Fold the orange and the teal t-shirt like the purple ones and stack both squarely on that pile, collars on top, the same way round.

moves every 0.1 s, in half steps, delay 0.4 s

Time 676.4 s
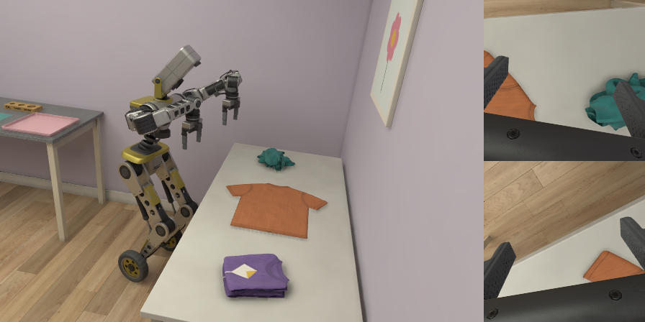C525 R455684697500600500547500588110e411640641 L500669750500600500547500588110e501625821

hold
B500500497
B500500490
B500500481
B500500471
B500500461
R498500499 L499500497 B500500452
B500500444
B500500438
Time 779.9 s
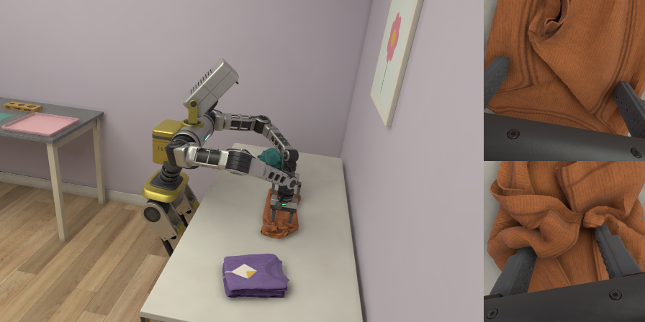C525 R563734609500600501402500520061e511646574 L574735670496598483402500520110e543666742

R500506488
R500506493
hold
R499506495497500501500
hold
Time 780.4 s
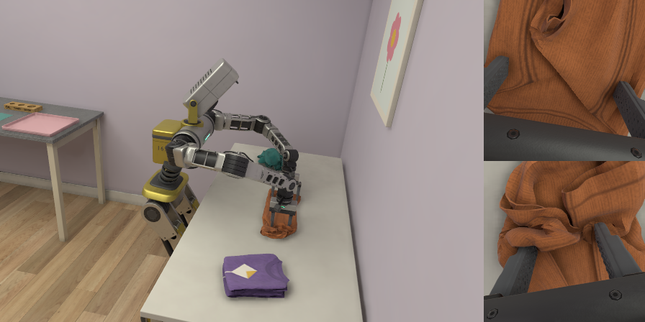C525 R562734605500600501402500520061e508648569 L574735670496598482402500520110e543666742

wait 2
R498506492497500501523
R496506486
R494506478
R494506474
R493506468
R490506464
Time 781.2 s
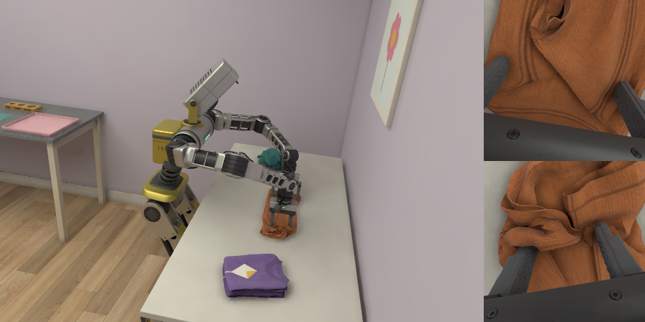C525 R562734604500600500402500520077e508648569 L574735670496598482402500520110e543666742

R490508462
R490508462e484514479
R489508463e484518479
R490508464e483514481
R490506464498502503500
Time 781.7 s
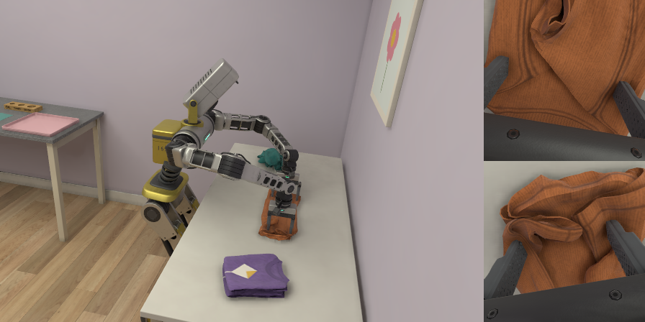C525 R561734597501600500402501519084e505648565 L574735670496598482402500520110e543666742

R490506464
R491506463
R493504464
R493502464
R493502464
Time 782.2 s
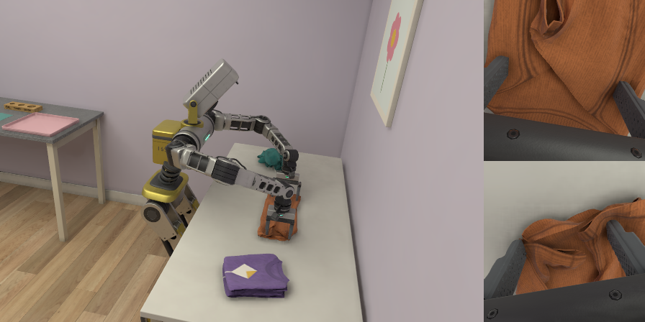C525 R558735588500600500402500520084e500650560 L574735670496598482402500520110e543666742

R495502465
R497500466
R496500467
R495500469
R495498472
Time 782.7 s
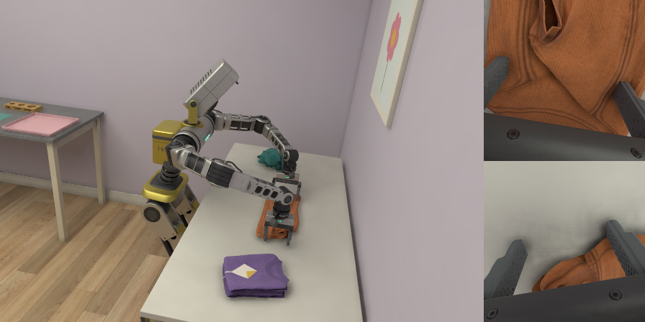C525 R556735578499600499402500520084e495651556 L574735670496598482402500520110e543666742

R496496475
R498486476
R498476476
R499470481
R501470487
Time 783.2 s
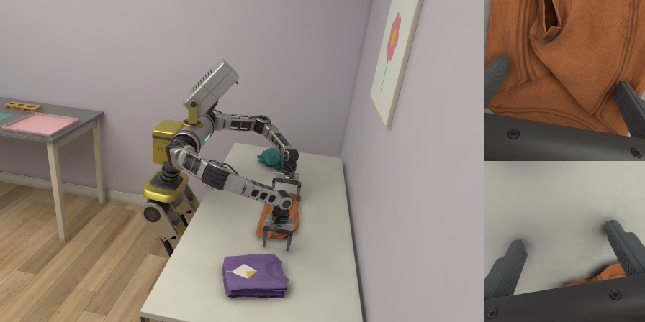C525 R555735569499600499402500520084e491652553 L574735670496598482402500520110e543666742

R504474493500496500500
R504480498500490500500
R504482500500488500500
R504482500500490500500
R504482500500490500500
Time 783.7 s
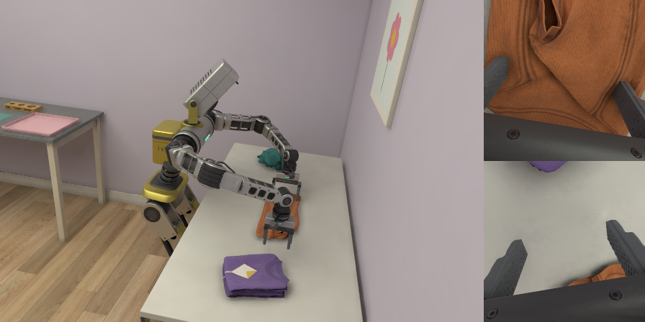C525 R554728564500600499402500520084e488650551 L574735670496598482402500520110e543666742

R504484500500488500500
R504486500500488500500
R506486501499488502500
R506486501499488502500
R508486502500488500500
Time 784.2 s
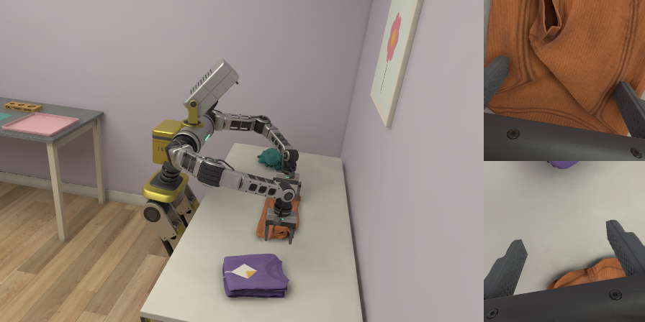C525 R555723564500600499400500509084e487648551 L574735670496598482402500520110e543666742

R505488503500490500500
R505490503500490500500
R507492504500488500500
R507494504500488500500
R507496504500490500500
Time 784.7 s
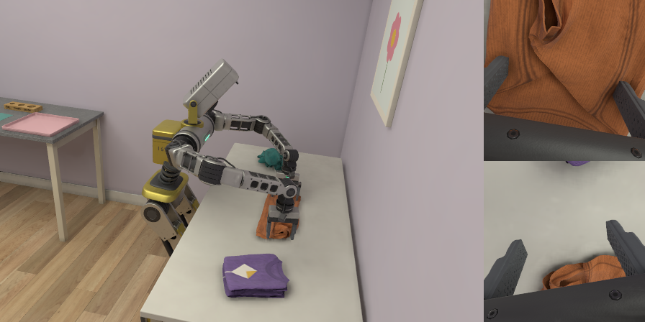C525 R556719564500600499400500498084e488647552 L574735670496598482402500520110e543666742

R506498506500492500500
R504498505500494500500
R502500504500496500500
R502500501
hold
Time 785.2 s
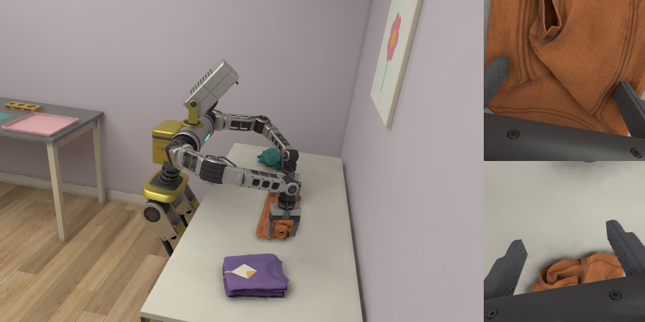C525 R558717565500600499401500488084e489646553 L574735670496598482402500520110e543666742

hold
R505500515502502501460
R512500532502504501460e517488514
R518502552500508500460e526486522
R522502566500512500475e533494526
R523504576500514500500
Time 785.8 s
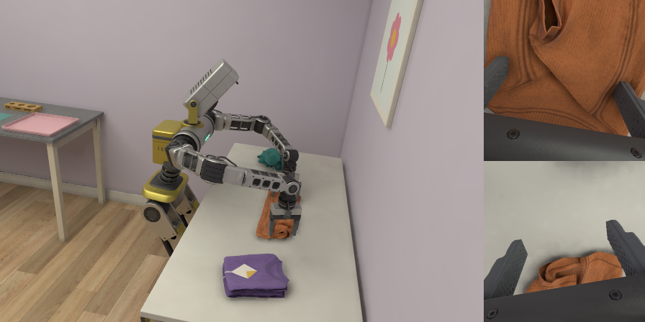C525 R558717566500600499401500486084e490646553 L574735670496598482402500520110e543666742

R524502578500514500500
R524502578502514501500
R523504576502514501500
R521508576500512500500
R520512578501508498500
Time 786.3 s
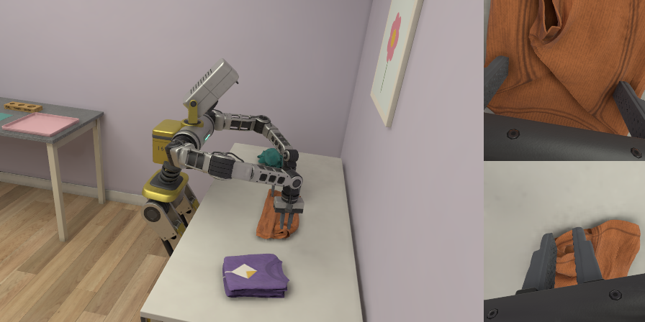C525 R563717580500600499400500494018e497644559 L574735670496598483402500520110e543666742

R520526578
R517542570
R511554548
R506558526500500500500
R503552511
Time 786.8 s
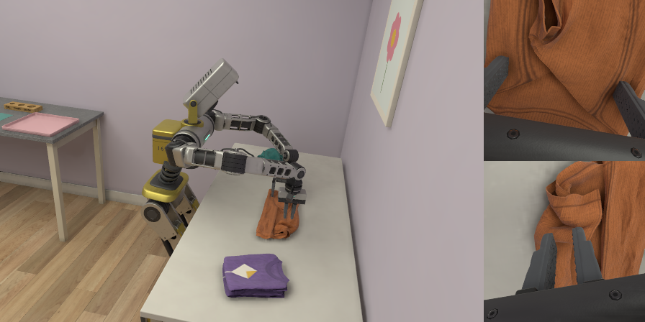C525 R569719602500600500400500506018e508645570 L574735670496598482402500520110e543666742

R501540503
R500522496
R498508487
R498500480
R497500473
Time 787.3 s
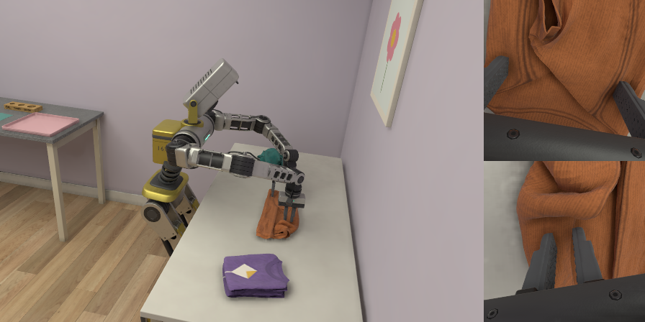C525 R572732613499600500400499506018e515652578 L574735670496598483402500520110e543666742

R496502467
R496502463
R495502460e486494480
R493502459e486494480
R495502460e484498479
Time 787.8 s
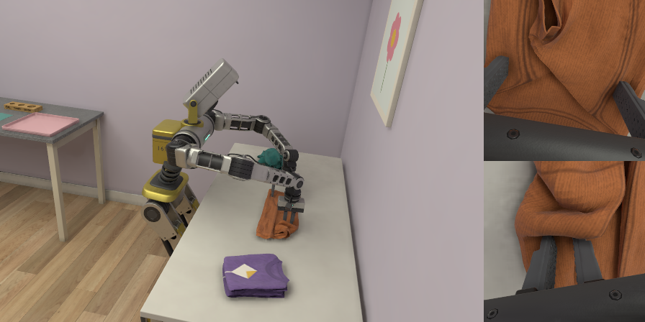C525 R571735609500600500400500506018e513653576 L574735670496598482402500520110e543666742

R496502459e486502480
R495502456e488498484
R495504456e487500483
R495504456
R494506458
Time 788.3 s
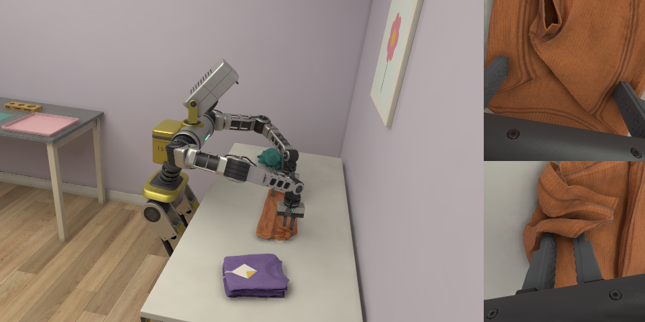C525 R570735599500600501400500506018e510652570 L574735670496598482402500520110e543666742

R497506473
hold
hold
L499510502
hold
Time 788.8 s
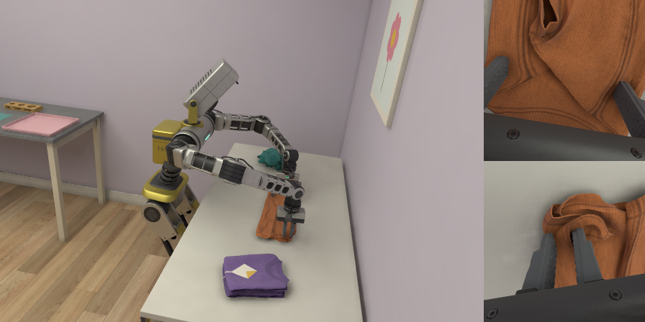C525 R568734588500600501400500506018e506652565 L574735670496598482402500520110e543666742

R501506494
R500508477497502501500
R499508458
R498508451
R498510451
R498510451
R497508452
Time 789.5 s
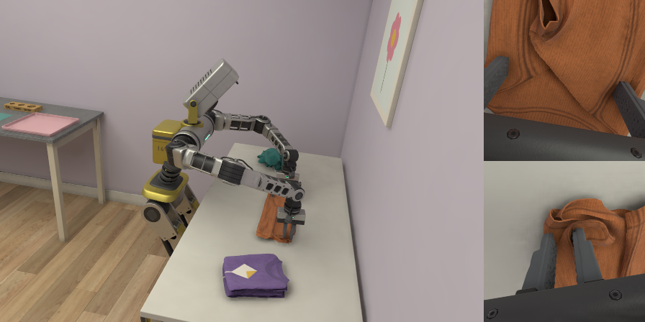C525 R568735586500600500400500506018e505653565 L574735670496598482402500520110e543666742

R498508455
R497506461
R498496464
R497484468 L501510503
R500468477
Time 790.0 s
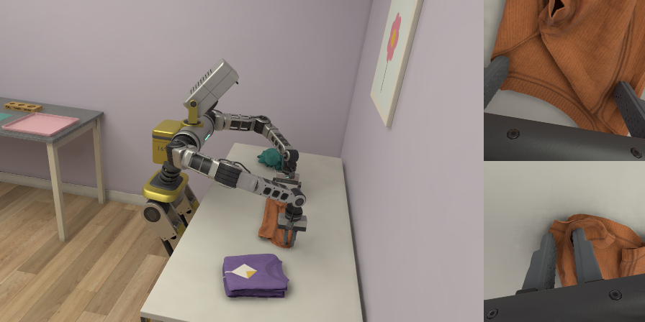C525 R568735574500600500400500507018e502654562 L574735670496598482402499520110e543666742

R500464484
R501468491500494500500
R501476498500488500500
R502478501500488500500
R502480501500488500500
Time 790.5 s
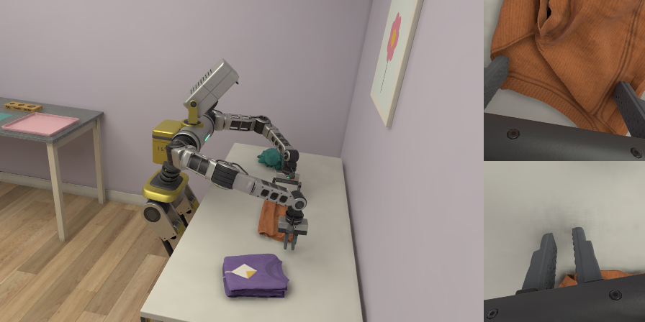C525 R567731565499600500400499507018e499653559 L574735670495598483402499520110e543666742

R500480500500486500500
R502482501500486500500
R502482501500486500500
R501484503500486500500
R501484503500486500500
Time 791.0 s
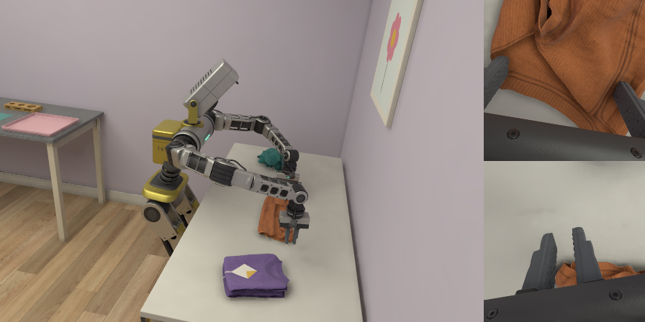C525 R567724564500600500400500498018e498650558 L574735670495598483402499520110e543666742

R501484503499486502500
R500486504499486502500
R500488504500486500500
R500490504500486500500
R501490505500486500500
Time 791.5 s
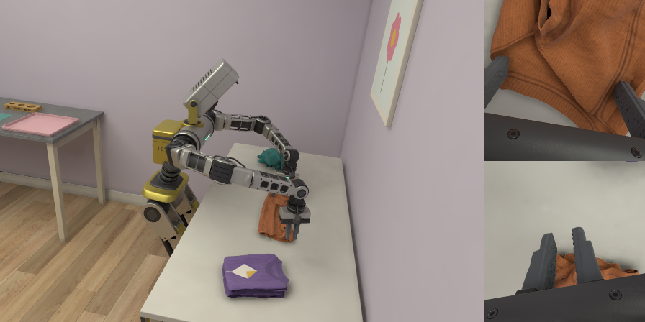C525 R567719565500600500401500484018e497648558 L574735670495598483402499520110e543666742

R500492507500488500500
R499494509500488500500
R499496509500488500500
R500498507502490501500
R500500504502492501500
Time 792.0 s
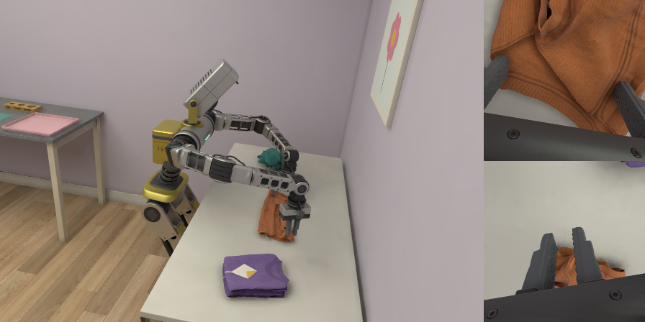C525 R567716566500600499404499471018e497647558 L574735670495598483402499520110e543666742

R500502504500494500500
hold
hold
R500500500
hold
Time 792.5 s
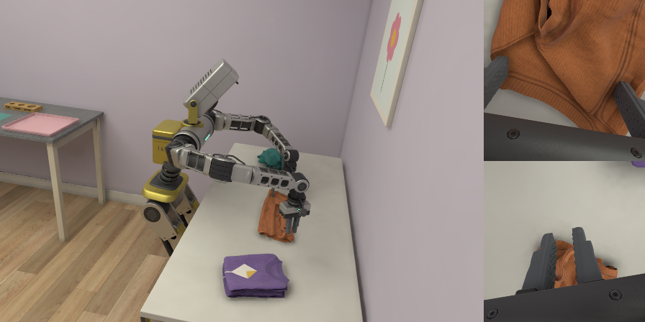C525 R567714568500600500408500462018e497647558 L574735670495598483402499520110e543666742

L500500500500500500490
L501492503501500498490
L501482505500500496490
L501464510500500496490
L502450513501500498490
L502448520500500500460
L501450526500500500460
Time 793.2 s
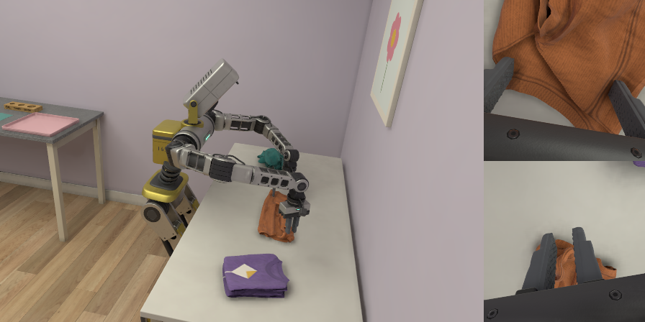C525 R567715568500600500408500460018e497647558 L574735671495598483402499520100e543665742

L501454535500500500477
L499456541
L496460551
L495464557
L494468563
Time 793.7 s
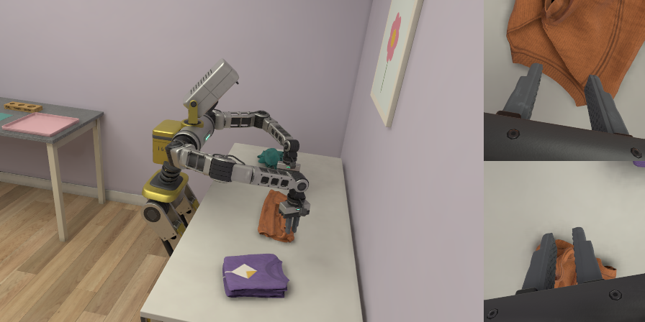C525 R567714568500600500408500460018e497647558 L575723675497599483402501520046e541660747

L492472569
L491476576
L491482576
L493490561
L497496542
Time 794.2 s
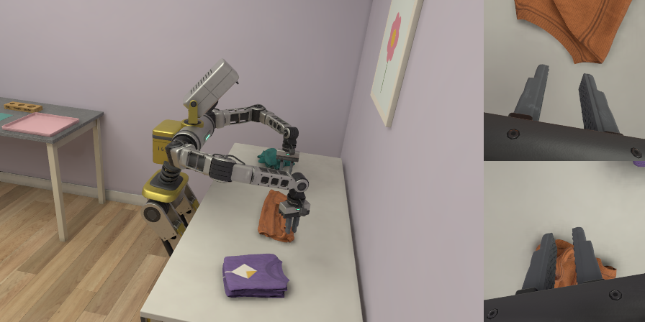C525 R567715568500600500408500460018e497647558 L574712690498599483402501520033e536655760

L499500522e488492514
Le494494506
hold
hold
R495500509500504500523 L501500482503502499516
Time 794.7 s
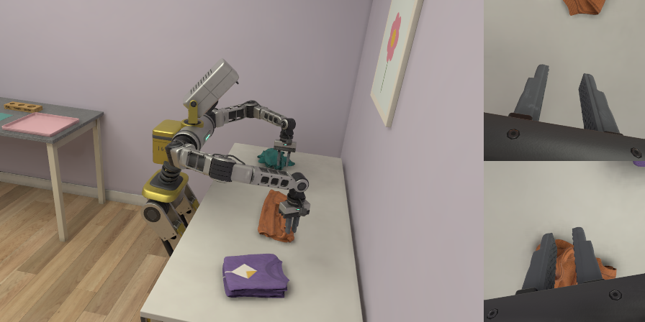C525 R567715568500600500408500460018e497647558 L572708707497599483402501520033e527655772

R489500519500510500500 L503500463
R482502527500516500500 L506502441503504499500
R477504535500520500500 L507506423505506499500
R474506541500522500500 L507508416508508498500
R475506539500524500500 L507510416506508497500
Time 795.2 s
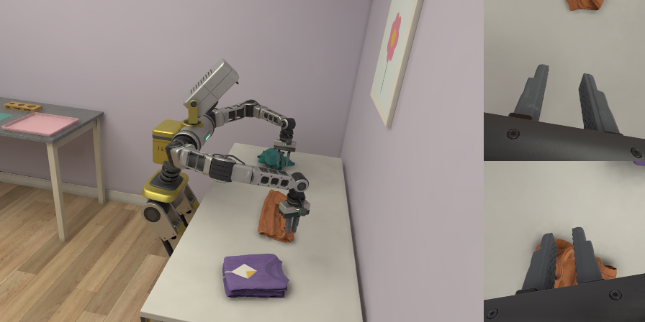C525 R566714569500600500408500461020e497646558 L572708706497599484402501521041e528654771

R478508538500524500500 L507512419505508499500
R479510536502524501500 L507516423505508499500e530496425
R481514533502526501500 L509518429506508497500
R480514530500526500500 L508520433506508497500
R484520528500522500500 L505528438505508499500
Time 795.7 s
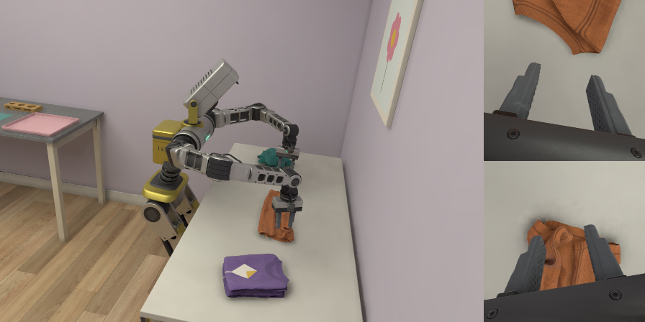C525 R560716578500600499402500480041e494645556 L574709687498599489404501526049e538653755

R486528524500520500500 L505536443505508499500
R487540523502518501500 L506548450505508499500
R490546517500516500500 L504556456505508499500
R493542512500512500500 L505550468504506498500
R495530509500508500500 L504536481504504498500
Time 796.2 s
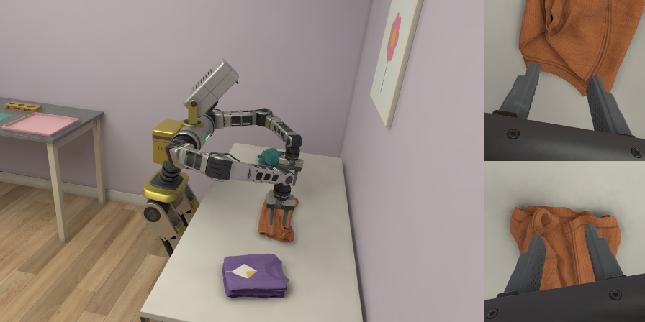C525 R555719587500600500400500503041e494645556 L575715667499600495406500534049e544654735

R498514503500504500500 L501518491
hold
R500500500
hold
L502500501
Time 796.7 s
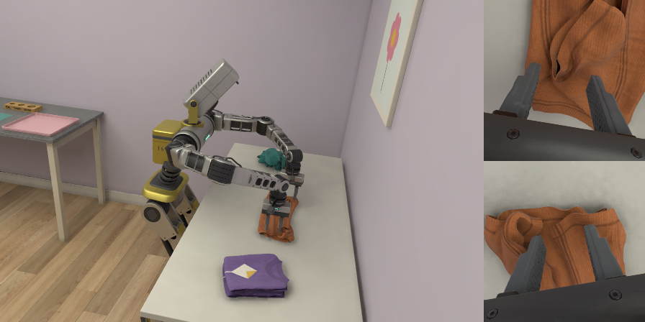C525 R553730591500600500401500516041e496648557 L577727657500600500408500539049e545661721

R500506500 L502508501
R501512503 L503514502500502500500
R501516503 L503518502
R501516503501500498500 L503518502
R502516501 L503518502
R502514501 L503516502497500501500
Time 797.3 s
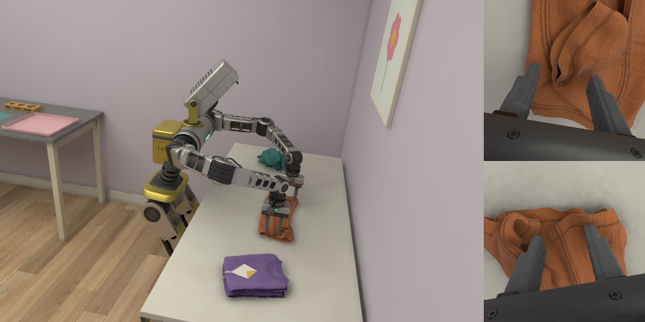C525 R553731592500600500401500516041e496649557 L577729657500600500408500540049e545661720

L502510501
hold
R500502500
hold
hold
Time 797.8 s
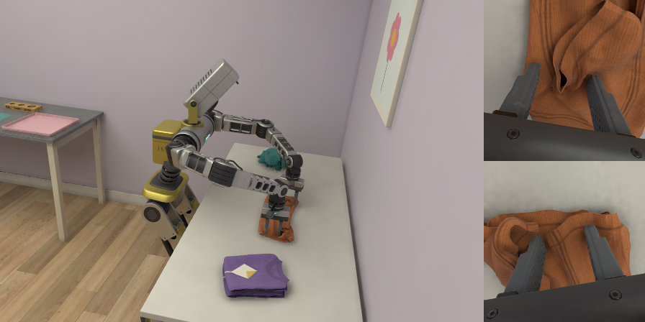C525 R553735592500600500401500516042e497651557 L578733657500600500409500541049e545664720

R500502500500502500490 L500500500500500500490
R500502500500502500490 L500500500500500500490
R500502500500500500490 L500500500500500500490
R500502500500500500490 L500500500500500500490
R500502500500500500490 L500500500500500500490
R500502500500500500490 L500500500500500500490
